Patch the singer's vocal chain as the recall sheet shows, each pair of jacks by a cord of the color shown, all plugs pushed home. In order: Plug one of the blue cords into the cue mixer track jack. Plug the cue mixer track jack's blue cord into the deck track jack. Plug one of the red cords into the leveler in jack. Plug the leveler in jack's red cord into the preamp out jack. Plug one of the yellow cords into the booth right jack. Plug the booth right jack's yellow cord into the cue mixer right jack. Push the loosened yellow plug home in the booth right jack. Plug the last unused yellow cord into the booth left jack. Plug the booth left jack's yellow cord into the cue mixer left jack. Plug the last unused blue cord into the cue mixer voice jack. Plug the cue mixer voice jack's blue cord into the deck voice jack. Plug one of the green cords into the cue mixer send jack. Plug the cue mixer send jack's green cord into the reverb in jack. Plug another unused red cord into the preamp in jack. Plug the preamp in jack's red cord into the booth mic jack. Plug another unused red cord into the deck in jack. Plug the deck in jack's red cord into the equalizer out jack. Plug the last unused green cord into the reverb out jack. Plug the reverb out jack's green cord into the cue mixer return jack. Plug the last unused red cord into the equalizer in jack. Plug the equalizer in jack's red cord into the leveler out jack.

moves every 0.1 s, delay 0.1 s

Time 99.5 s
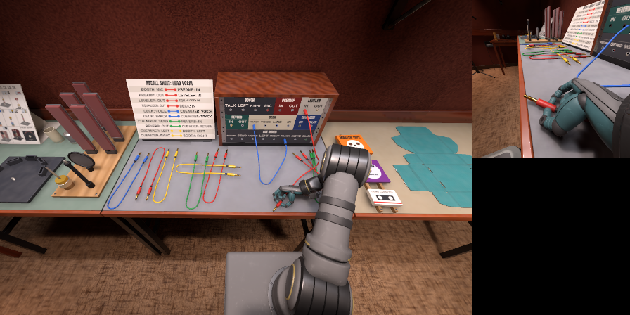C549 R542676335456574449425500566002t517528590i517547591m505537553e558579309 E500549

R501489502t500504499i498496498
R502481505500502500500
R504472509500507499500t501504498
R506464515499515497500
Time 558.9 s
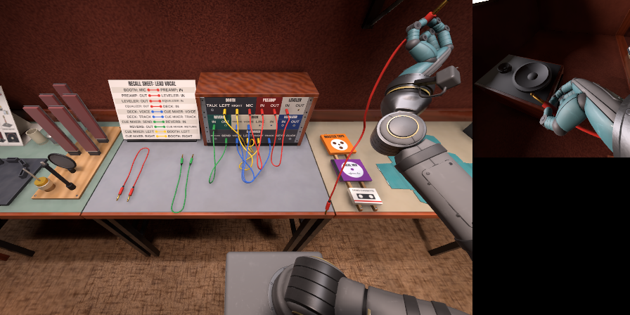C549 R581519345475435572595500532002t515529590i515548591m505537552e589575234 E500549

hold
hold
hold
hold
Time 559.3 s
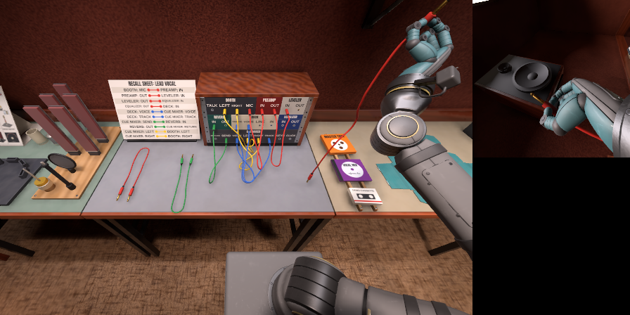C549 R581519345475435572595500532002t515529590i515548591m505537552e589575234 E500549

hold
hold
hold
hold
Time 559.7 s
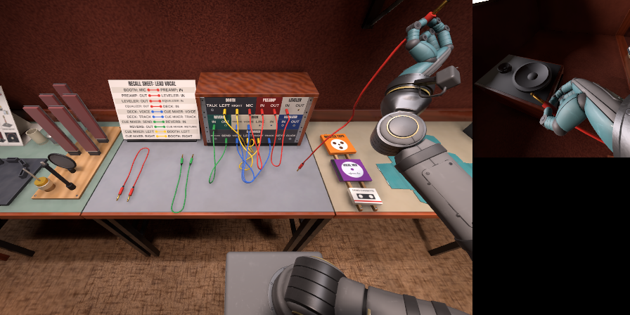C549 R581519345475435572595500532002t515529590i515548591m505537552e589575234 E500549

hold
hold
hold
hold
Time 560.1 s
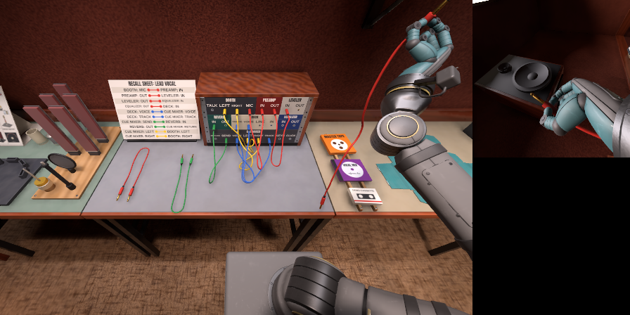C549 R581519345475435572595500532002t515529590i515548591m505537552e589575234 E500549

hold
hold
hold
hold
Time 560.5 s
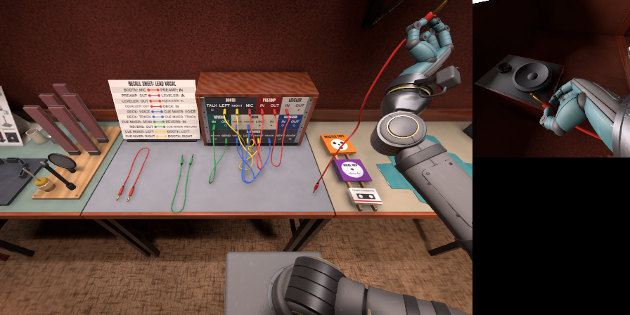C549 R581519345475435572595500532002t515529590i515548591m505537552e589575234 E500549

hold
hold
hold
hold
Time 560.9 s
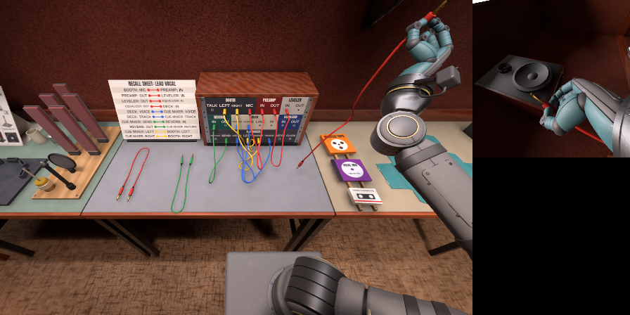C549 R581519345475435572595500532002t515529590i515548591m505537552e589575234 E500549

hold
hold
hold
hold
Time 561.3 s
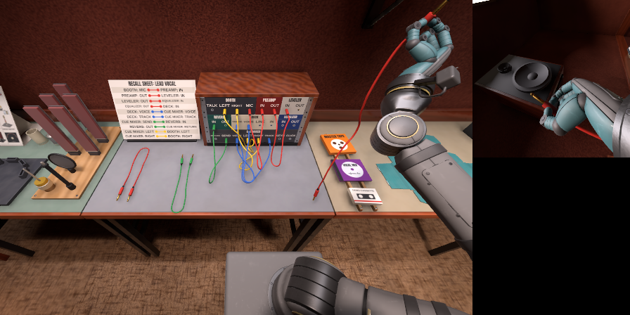C549 R581519345475435572595500532002t515529590i515548591m505537552e589575234 E500549

hold
hold
hold
hold
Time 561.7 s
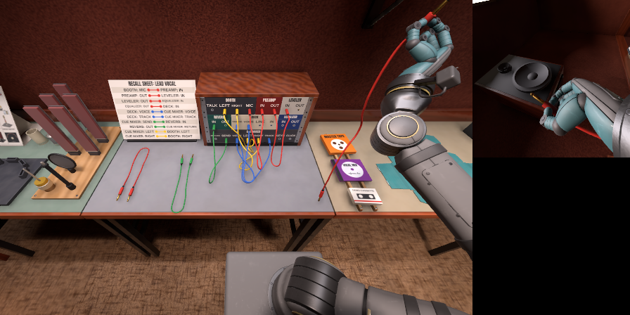C549 R581519345475435572595500532002t515529590i515548591m505537552e589575234 E500549

hold
hold
hold
hold
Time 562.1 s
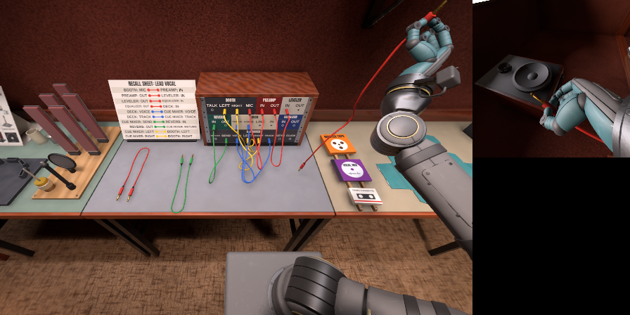C549 R581519345475435572595500532002t515529590i515548591m505537552e589575234 E500549

hold
hold
hold
hold
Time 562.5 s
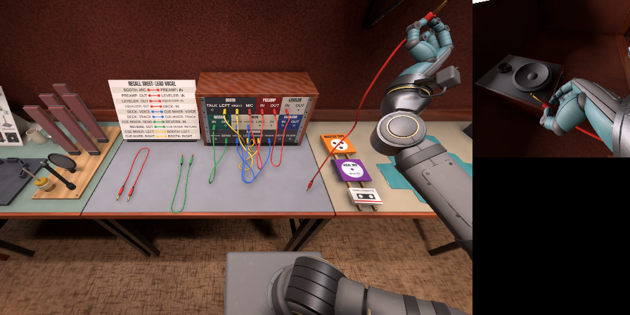C549 R581519345475435572595500532002t515529590i515548591m505537552e589575234 E500549

hold
hold
hold
hold
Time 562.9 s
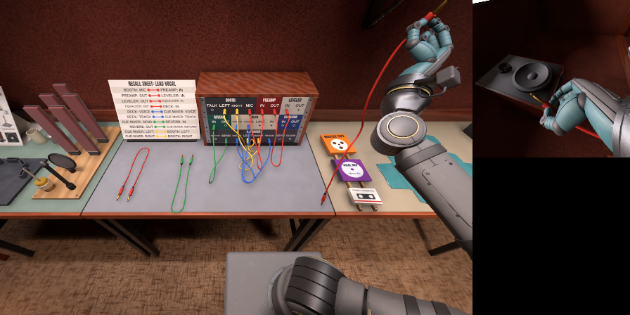C549 R581519345475435572595500532002t515529590i515548591m505537552e589575234 E500549

hold
hold
hold
hold
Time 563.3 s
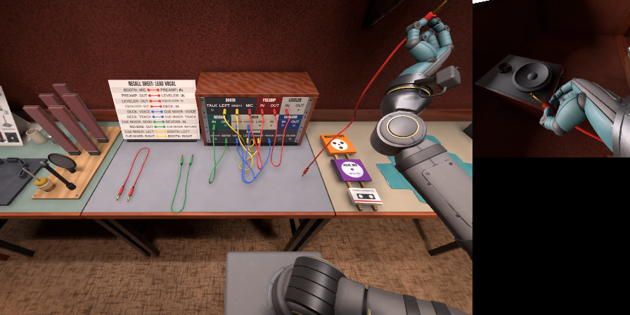C549 R581519345475435572595500532002t515529590i515548591m505537552e589575234 E500549

hold
hold
hold
hold
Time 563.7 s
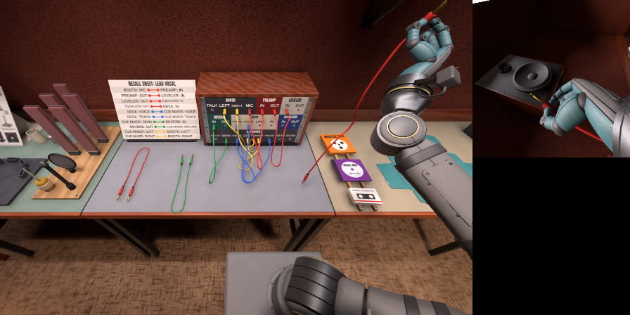C549 R581519345475435572595500532002t515529590i515548591m505537552e589575234 E500549

hold
hold
hold
hold
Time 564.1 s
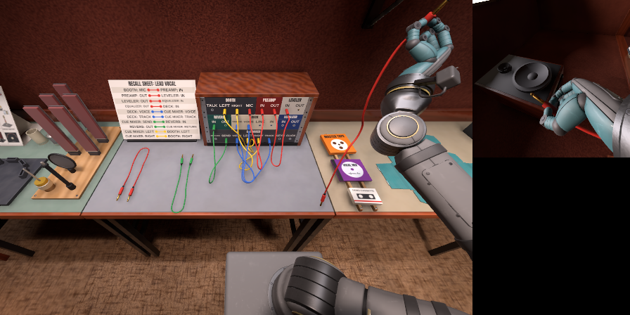C549 R581519345475435572595500532002t515529590i515548591m505537552e589575234 E500549

hold
hold
hold
hold
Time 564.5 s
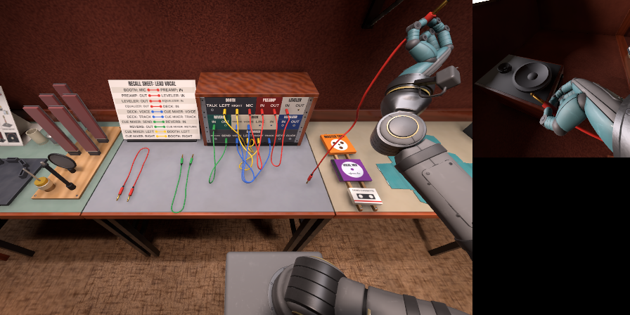C549 R581519345475435572595500532002t515529590i515548591m505537552e589575234 E500549

hold
hold
hold
hold
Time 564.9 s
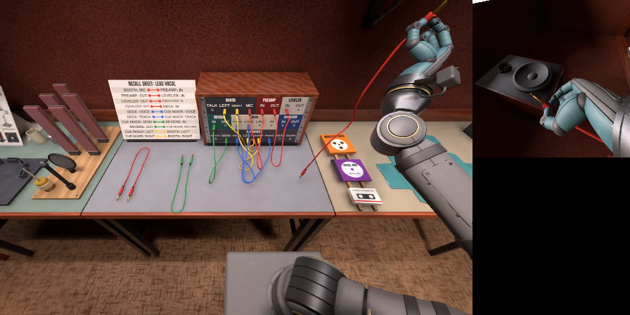C549 R581519345475435572595500532002t515529590i515548591m505537552e589575234 E500549

hold
hold
hold
hold
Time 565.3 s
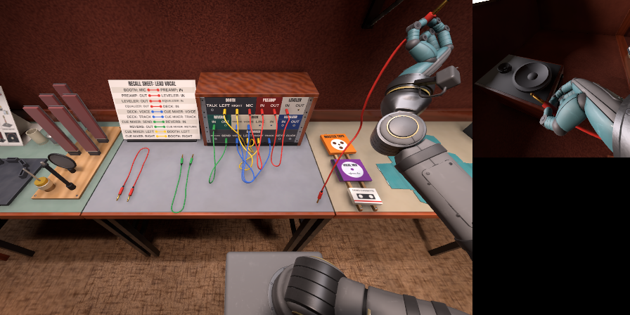C549 R581519345475435572595500532002t515529590i515548591m505537552e589575234 E500549

hold
hold
hold
hold
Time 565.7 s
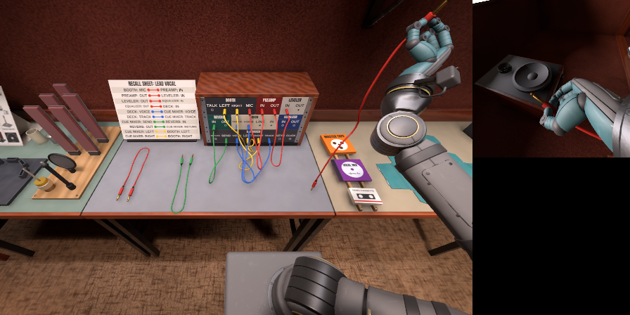C549 R581519345475435572595500532002t515529590i515548591m505537552e589575234 E500549

hold
hold
hold
hold
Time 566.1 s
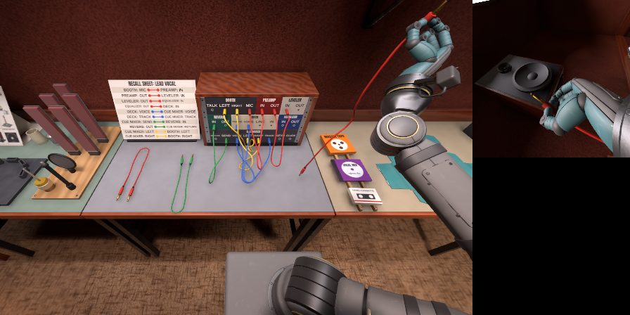C549 R581519345475435572595500532002t515529590i515548591m505537552e589575234 E500549

hold
hold
hold
hold
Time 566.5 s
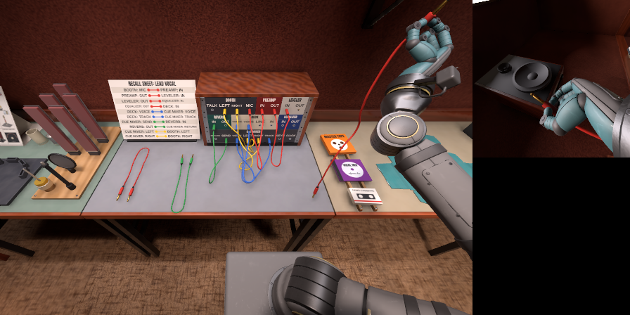C549 R581519345475435572595500532002t515529590i515548591m505537552e589575234 E500549

hold
hold
hold
hold
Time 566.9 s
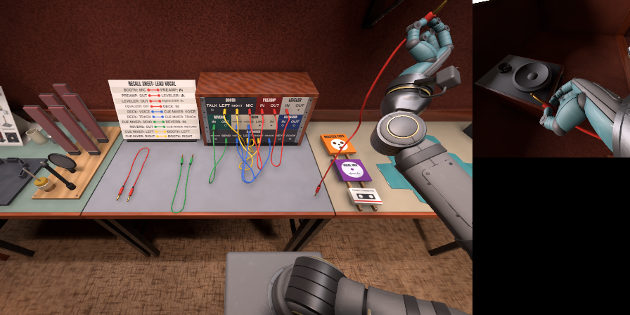C549 R581519345475435572595500532002t515529590i515548591m505537552e589575234 E500549

hold
hold
hold
hold
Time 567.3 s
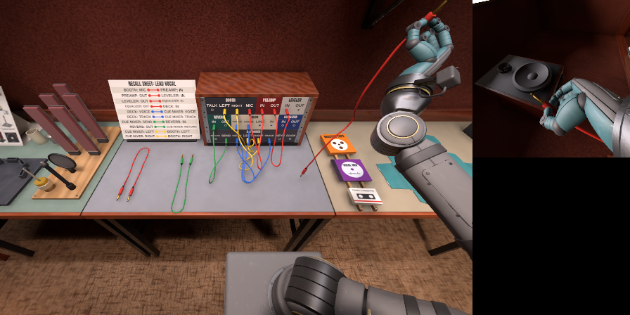C549 R581519345475435572595500532002t515529590i515548591m505537552e589575234 E500549

hold
hold
Rt502509497i502489493
hold
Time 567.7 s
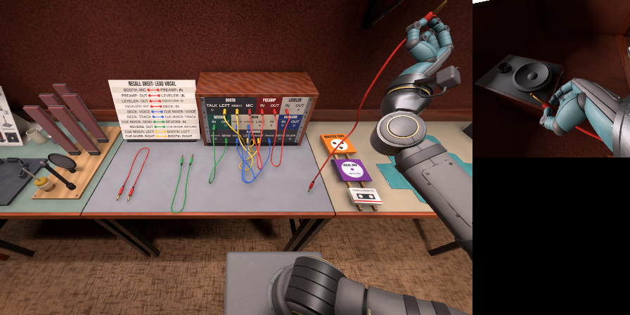C549 R581519345475435572595500532002t515529590i516548591m505537552e589575234 E500549

hold
hold
hold
hold
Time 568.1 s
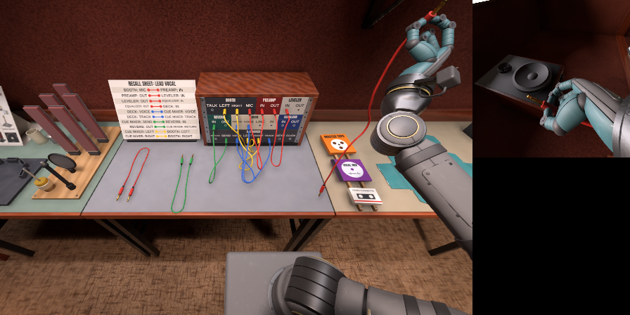C549 R581519345475435572595500532002t515529591i519548591m505537552e589575234 E500549

hold
hold
Rt504510495i499489492
hold
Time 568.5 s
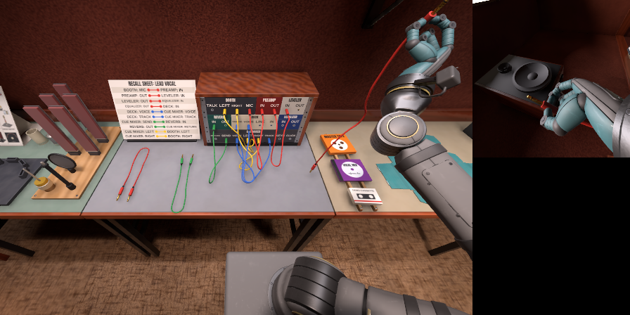C549 R581519345475435572595500532002t515529591i518548591m505537552e589575234 E500549

hold
Rt503510496i502490494
hold
hold
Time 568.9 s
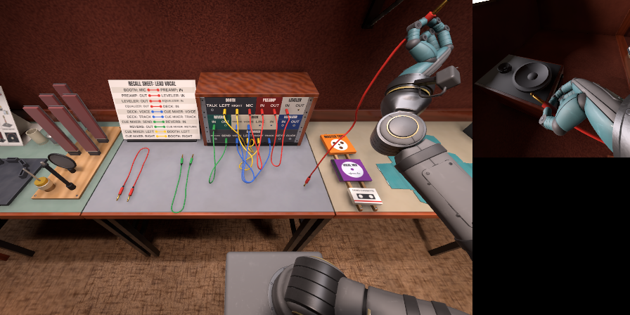C549 R581519345475435572595500532002t516529590i516548591m505537552e589575234 E500549

hold
hold
hold
Ri501489492
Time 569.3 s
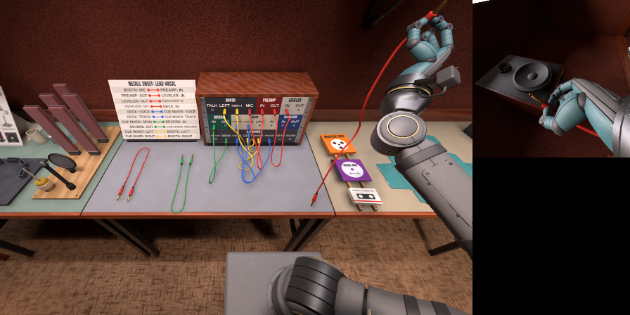C549 R581519345475435572595500532002t517529590i517548592m505537552e589575234 E500549

hold
hold
Ri502490494
hold
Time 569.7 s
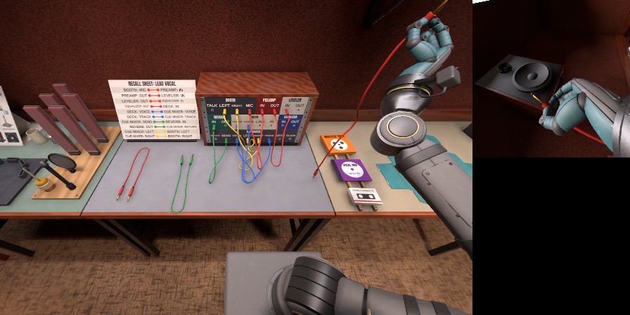C549 R581519345475435572595500532002t517529590i515548591m505537552e589575234 E500549

hold
hold
hold
hold
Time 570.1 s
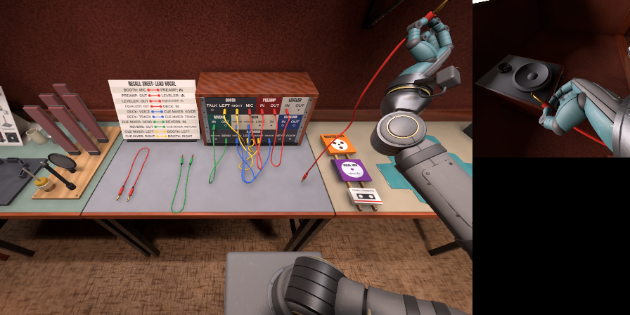C549 R581519345475435572595500532002t517529590i515548591m505537552e589575234 E500549

hold
hold
hold
hold
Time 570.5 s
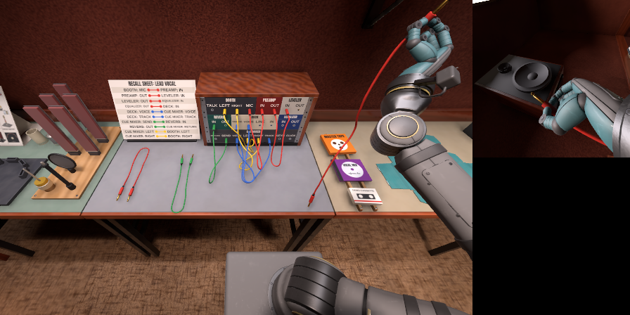C549 R581519345475435572595500532002t517529590i515548591m505537552e589575234 E500549

R495500501
R489500500
R480500500
R474500499
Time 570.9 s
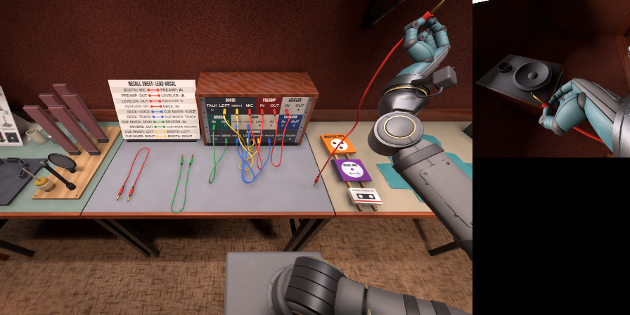C549 R579519345475435572595500533002t517529590i515548591m505537552e589575234 E500549

R470500498t501508497i502491494e492488502
R468501498t500504499i501494497e491487502
R464501497i501495497
R458502497t500504499
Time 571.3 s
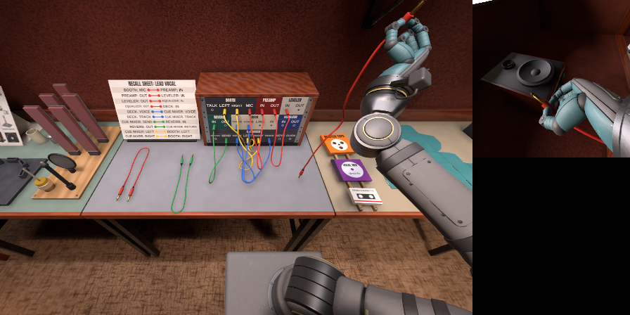C549 R570519344475435572595500532002t516528591i515548592m505537552e587572234 E500549

R449501497
R443502496
R438502496e491481527
R437503495e496485539
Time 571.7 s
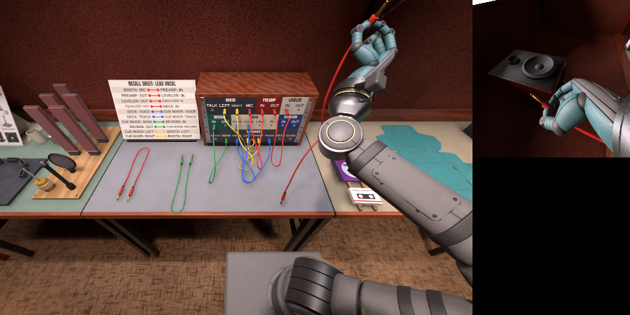C549 R554520343475435572595500532002t516528591i515548592m505537552e583566238 E500549

R437503495e498488550
R438504495e494489557
R437505495e485487557
R438506495e473482547
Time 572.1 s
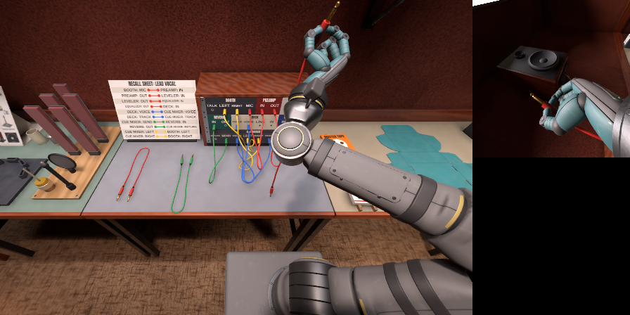C549 R533521341475435572595500532002t516528591i515548592m505537552e582562252 E500549

R442506495
R448507496
R456508496
R463509497
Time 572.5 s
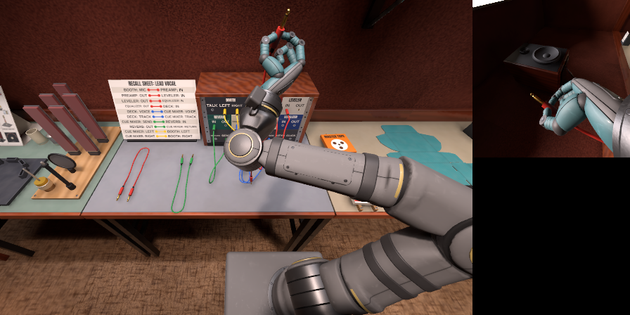C549 R514523339475435572595500532002t516528591i516548592m505537552e573555265 E500549

R467510497
R470511498
R474513499
R480514500
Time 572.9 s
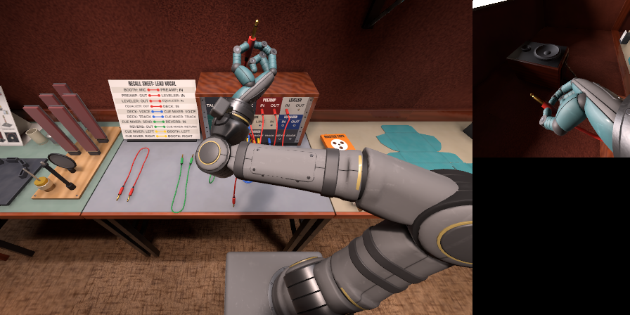C549 R503527338475435572595500532002t516528591i516548592m505537552e562550268 E500549

R491514504e483494497
R500515510
R510521518499500500500
R517528525497499501500
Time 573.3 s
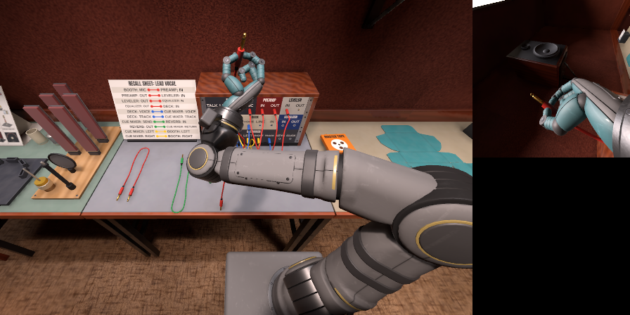C549 R500532339475435572595500532002t516528591i516548592m505537552e555548267 E500549

R525536531493498501500
R532542533488496502500t501505497e519506502
R538546530484494502500t501507497i501494497
R543547526481493502500t501508496i501493496
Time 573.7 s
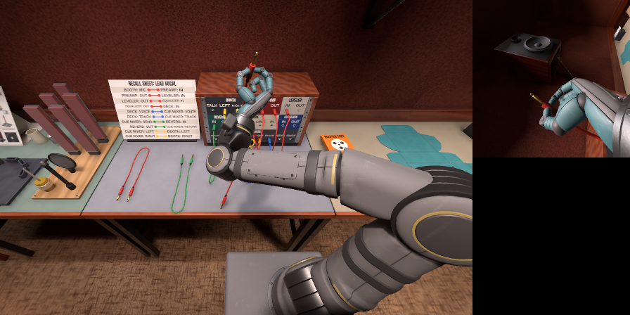C549 R507544349474440576594503535002t516528591i516548591m505537552e557548268 E500549

R546547521478492503500t501508496i501492495
R549546518476492503500t501509496i502491495
R549546516475491504500t501510495i502490494e557537477
R549545516474490504500e551539469
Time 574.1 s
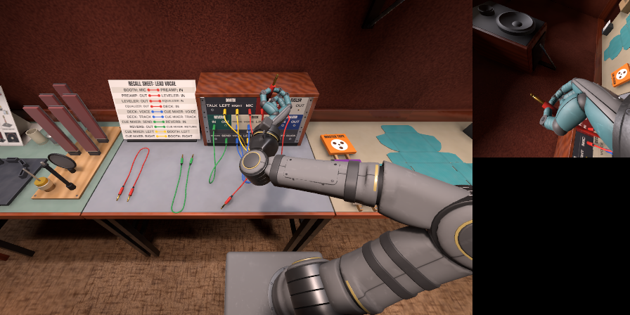C549 R522560356468459586590515541002t515529590i516548591m505537552e573556266 E500549

R549546516472490505500
R548545516471489505500
R547546518470489506500
R545546520470488507500e511516470
